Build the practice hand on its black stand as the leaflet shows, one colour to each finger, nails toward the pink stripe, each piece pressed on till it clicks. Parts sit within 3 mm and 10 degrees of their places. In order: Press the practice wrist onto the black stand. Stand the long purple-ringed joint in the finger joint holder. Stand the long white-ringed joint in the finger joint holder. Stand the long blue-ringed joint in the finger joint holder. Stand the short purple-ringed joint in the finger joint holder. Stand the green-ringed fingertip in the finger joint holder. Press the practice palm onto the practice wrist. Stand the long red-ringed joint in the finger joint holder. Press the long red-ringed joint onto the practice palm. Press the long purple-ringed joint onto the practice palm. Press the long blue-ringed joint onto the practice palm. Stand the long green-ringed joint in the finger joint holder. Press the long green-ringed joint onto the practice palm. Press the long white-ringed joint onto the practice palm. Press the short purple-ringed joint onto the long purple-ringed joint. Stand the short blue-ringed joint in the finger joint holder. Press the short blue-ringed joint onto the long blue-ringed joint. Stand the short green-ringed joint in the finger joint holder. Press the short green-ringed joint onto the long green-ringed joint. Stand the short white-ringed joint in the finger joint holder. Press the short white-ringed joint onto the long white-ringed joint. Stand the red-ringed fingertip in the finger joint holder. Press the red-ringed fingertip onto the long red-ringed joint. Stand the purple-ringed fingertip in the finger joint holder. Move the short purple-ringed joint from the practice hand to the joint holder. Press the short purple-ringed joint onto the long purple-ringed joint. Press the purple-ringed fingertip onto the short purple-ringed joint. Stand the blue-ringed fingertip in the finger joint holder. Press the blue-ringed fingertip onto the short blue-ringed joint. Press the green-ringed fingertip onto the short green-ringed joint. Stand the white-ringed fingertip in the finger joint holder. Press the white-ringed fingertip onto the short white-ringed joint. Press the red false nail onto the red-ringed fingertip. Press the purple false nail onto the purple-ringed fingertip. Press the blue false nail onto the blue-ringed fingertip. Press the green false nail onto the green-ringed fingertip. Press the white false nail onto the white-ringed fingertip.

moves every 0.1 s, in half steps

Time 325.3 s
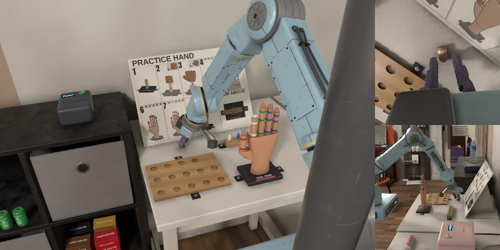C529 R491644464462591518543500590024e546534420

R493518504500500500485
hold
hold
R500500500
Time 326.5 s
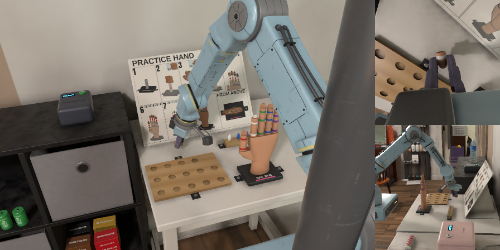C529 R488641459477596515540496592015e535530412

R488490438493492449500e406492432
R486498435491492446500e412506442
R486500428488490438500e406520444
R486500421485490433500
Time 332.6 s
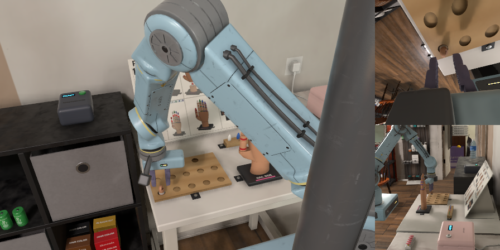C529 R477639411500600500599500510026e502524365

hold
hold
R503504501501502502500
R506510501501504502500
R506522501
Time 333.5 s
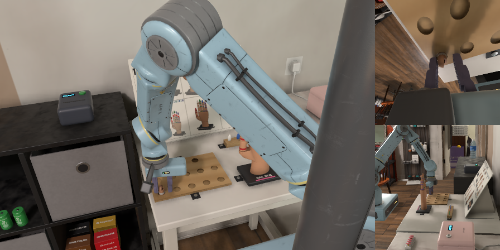C529 R478645411500600500600500508026e500527369

hold
R499500498
hold
hold
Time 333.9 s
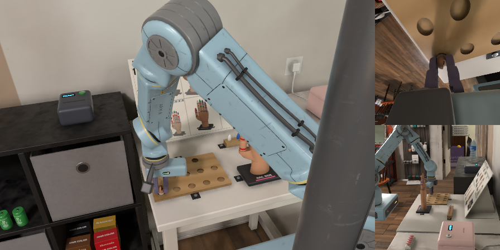C529 R478645411499600500600501508014e500527369

hold
R500494500
R501484502500502500500
R506458501500504500500
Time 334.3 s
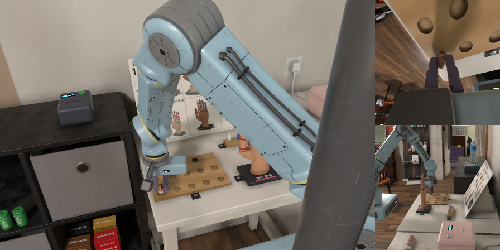C529 R478643411499600500600501507014e500526368

R515434505500508500500
R541414512500518500500e546452465
R565404520500532500500e561446465
R586398525500544500500
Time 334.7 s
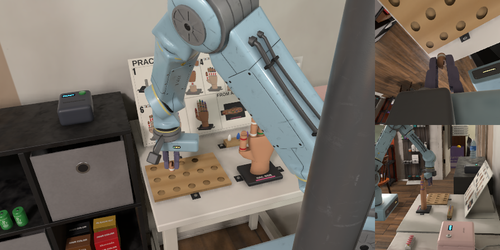C529 R488623414499600500599501489014e511516362

R602396532499550498500
R607400533499552498500
R608400534499554498500
R607410533499554498500
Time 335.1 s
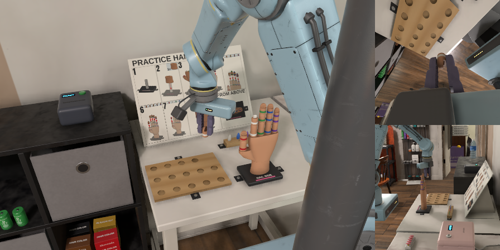C529 R511601421499600500587501452014e530505357

R607426533499554498500
R607452533500554500500e546484501
R604474532500552500500
R588492529499544498500
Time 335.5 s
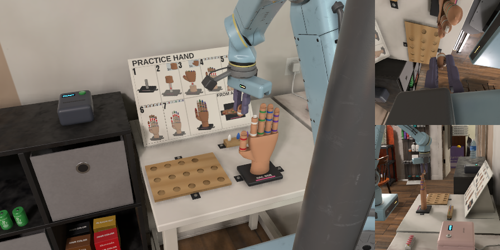C529 R534592428499600500562501422014e541500357

R566500521499534498500
R539504513500520500500
R518504505500508500500
hold
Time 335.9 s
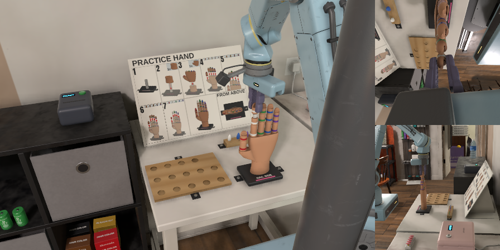C529 R541592431499600500552500414014e541501360

hold
R500500500
hold
R500500500500502500500
R501502502501504502500
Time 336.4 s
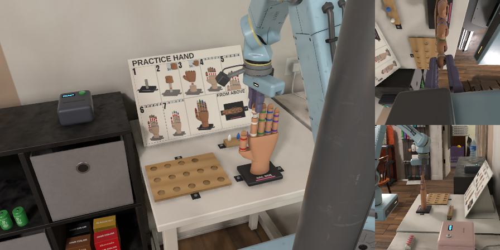C529 R541592431499600500551500414014e541501360

R502506503503504501500
R504508502
R503508501500502500500
R501512502
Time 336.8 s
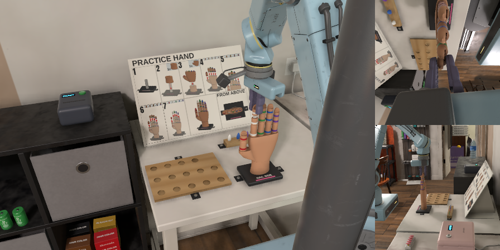C529 R542594431499600501549501413014e540501361

R500516500
R500518500
R500520500
R499518498
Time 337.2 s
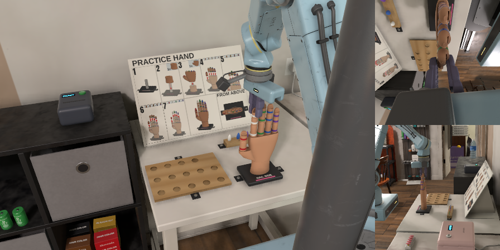C529 R542596431499600501549501413014e539502362

R499512498
R500508500
R500506500
R500502500
R500498500
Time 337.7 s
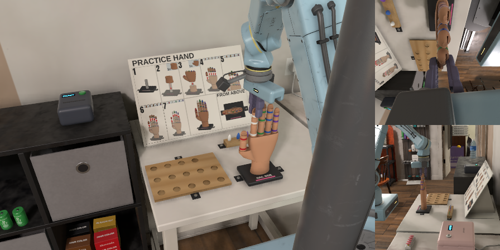C529 R542596431499600501549501413014e539502362

hold
R500498500
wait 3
R500500500500500500510
hold
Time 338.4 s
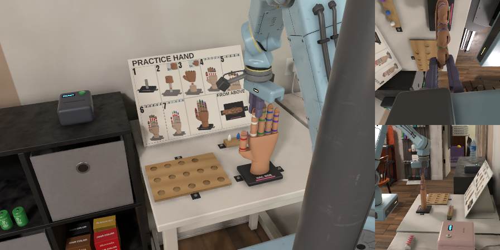C529 R542596431499600501549501413016e539502362

hold
hold
hold
R499500503
R496498505
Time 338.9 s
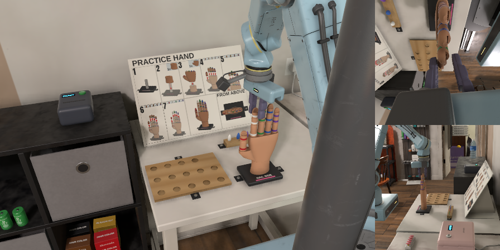C529 R542596432499600501549501413024e539502362

R498488504
R501472502
R503448508
R505434518502502499497
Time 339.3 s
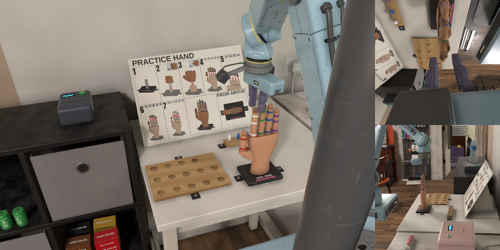C529 R542590433499600501549501413024e542500360

R513450546502506496500
R520482575502510492496
R524522599502514489500
R531554606504514488497
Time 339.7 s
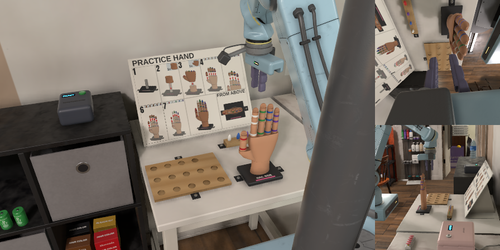C529 R545585447505600502543500410020e534506370

R533582612504514488500e431580621
R530600612505514490500e443592625
R529608603505514490500
R526608588506512491500
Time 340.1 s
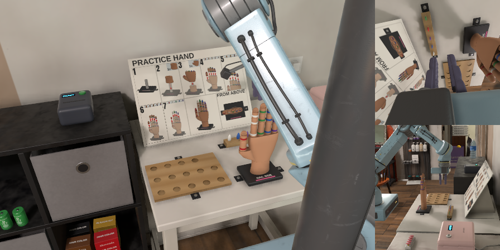C529 R552605471513599504533499406017e522525397

R517608558506508494500
R508608531503504498497
R502596511
R501584502502500499500
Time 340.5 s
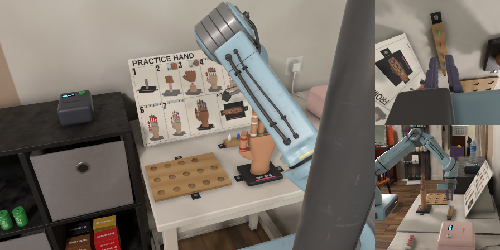C529 R554628479516599505529500404014e519539410

R500554500
R500528500
R500510500
hold
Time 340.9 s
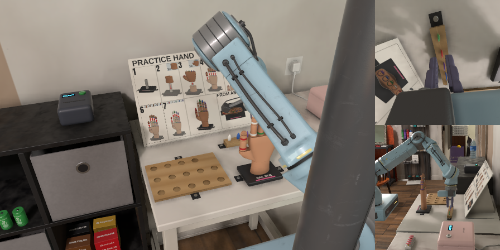C529 R555636480517598505529500404014e518543413

hold
hold
R501502497
R503506493
R503516493
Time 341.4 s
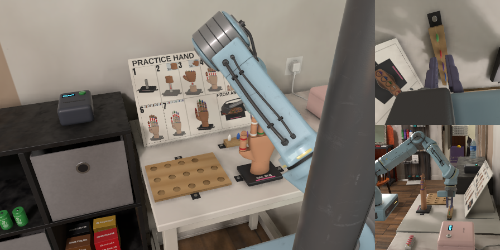C529 R555636479516598505529500404014e518543413

R501524494
R501522497
R502514499500500500486
R502508499
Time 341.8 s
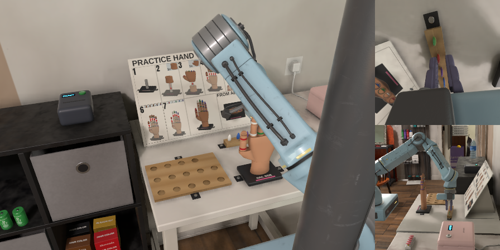C529 R555641478516598506529501404014e518544414

hold
hold
hold
hold
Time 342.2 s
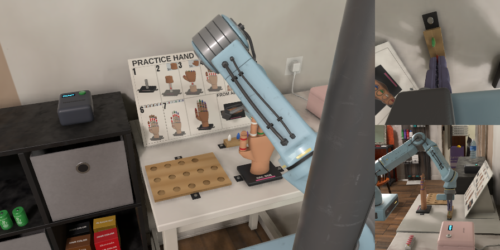C529 R555641478516598505529500404001e518545414

R498498501
R498494501
R498484501500500500500
R499462503
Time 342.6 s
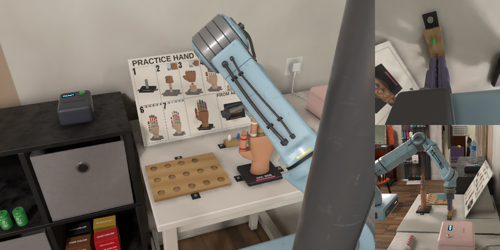C529 R555640478517599505529500404001e518544414

R501440502
R502420499e503462472
R498408497e504458466
R495400489e506452458
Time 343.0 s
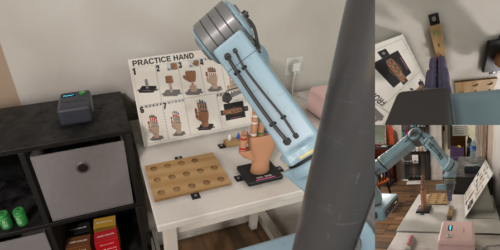C529 R555623478516598505529500404001e519536408

R494400476
R483402452497500499500
R474400426
R467402409497500499500
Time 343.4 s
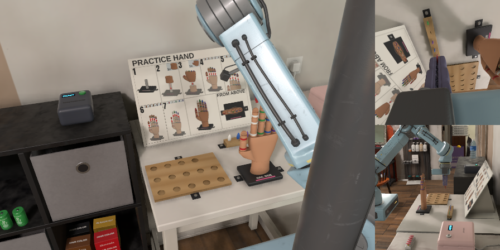C529 R552604470517598505529500404001e520522392

R464406401
R463422400496500498500
R464440401
R466464403494500499500e545454404
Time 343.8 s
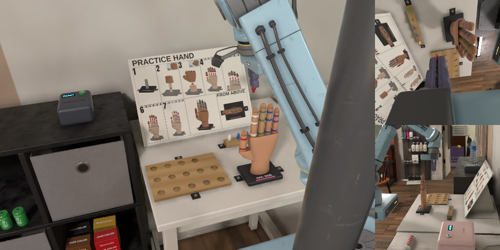C529 R544583446517598504530498405001e524509367

R466484403e572452417
R470504417e566464436
R476518437497500499500
R482544462
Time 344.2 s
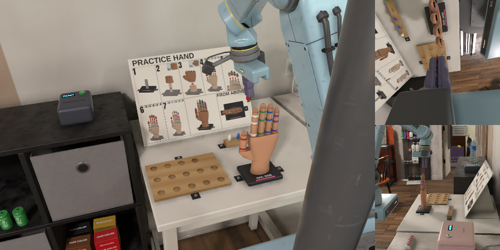C529 R537583429518598502530496405001e536501353

R492568481
R497582495
R499580498
R500556500
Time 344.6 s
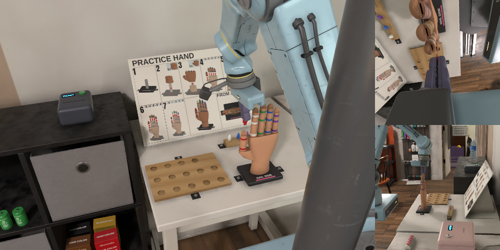C529 R536597426518598501530495405001e528505357

R500532500
R500512500
hold
hold
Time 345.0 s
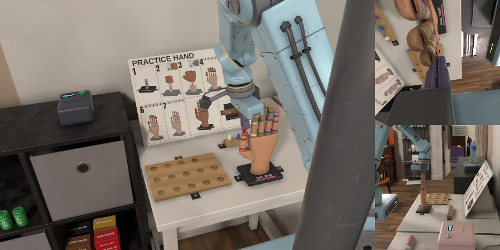C529 R536603426518598501530496405001e526506359

R499504503500502500500
R501508504500504500500
R501510504500504500500
R501510502
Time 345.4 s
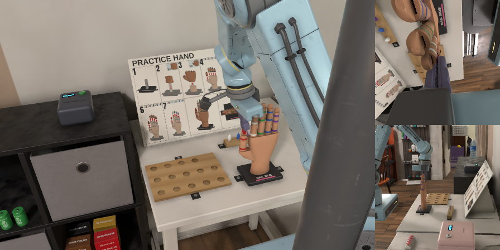C529 R537605427518598501528496404001e525507360

R500508500
R500506500
hold
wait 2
R500502500
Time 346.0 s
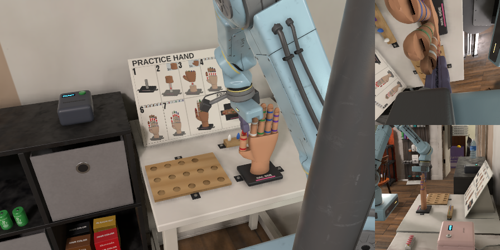C529 R537606427518598501528496404001e524508361

R500504500
R500508500
R500510500
R498512501
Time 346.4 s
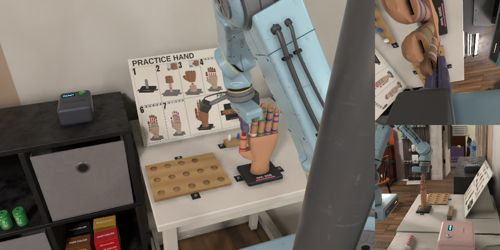C529 R537607427518598501528496404001e523508361

hold
R500508500
R500504500
R500500500
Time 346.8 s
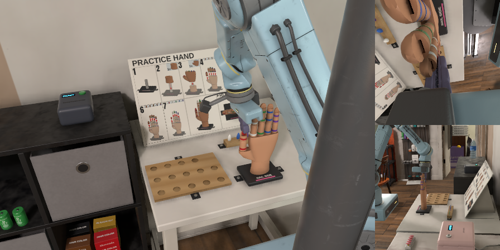C529 R536607427518598501528495404001e523508361

R500496500
hold
hold
R500498500
R500500500501500502510
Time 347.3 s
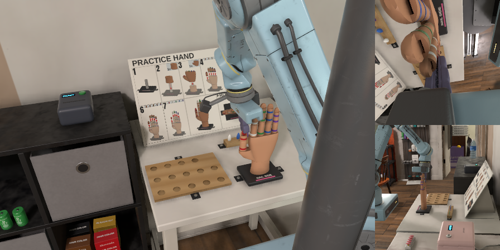C529 R537607427518598501528496404001e524508361

R500500500501500502508
R500500500500500500500
hold
hold
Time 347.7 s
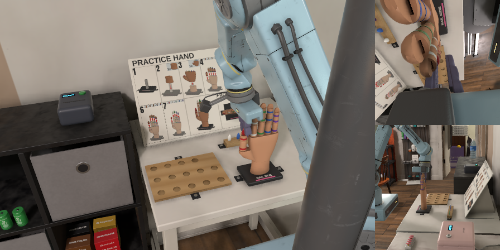C529 R537607427517598501528496404014e524508361

R499502503
R497500507
R499492506
R500478500
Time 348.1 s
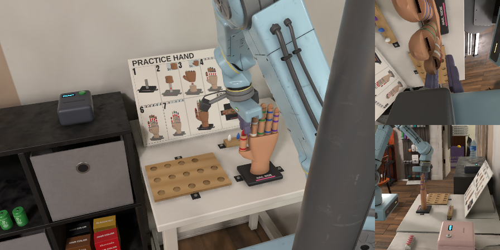C529 R536606428517598501528496404014e524508361

R500450500
R500424500
R502414503
R503418512
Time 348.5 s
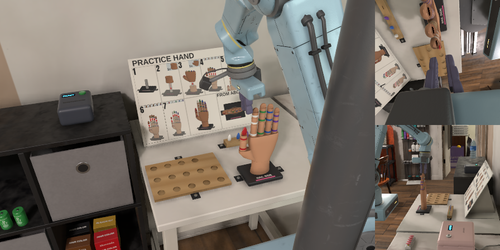C529 R536590428517599501528496404014e532503356

R508446535499500503500
R515480560500500507500e481514544
R518520586499500510500e438540576
R518550598499498510500e418564601
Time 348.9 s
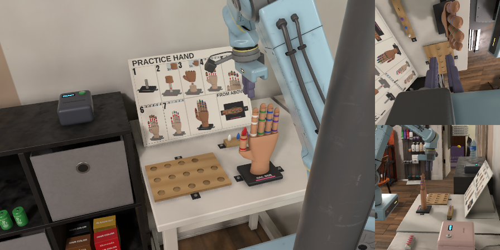C529 R539588443512599500528497404014e528506364

R522572600501498509500e438568614
R523582597501498509500e473562616
R523590597499498510500e494564619
R522598600500498512500e505572621
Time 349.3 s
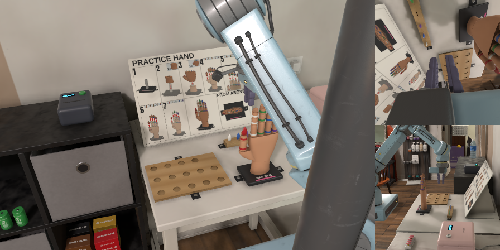C529 R544606464505600499529498404014e520521389

R520606590502500511500
R515608567502500506500
R508600538502498503500
R503586515
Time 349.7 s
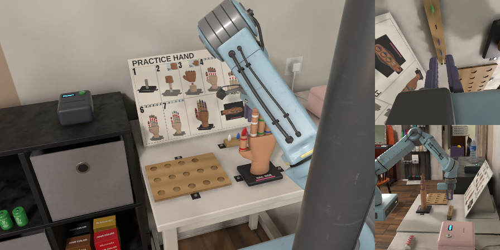C529 R547629477500600500530500405014e521536409

R501566504501500502500
R498540501
R499518498
hold
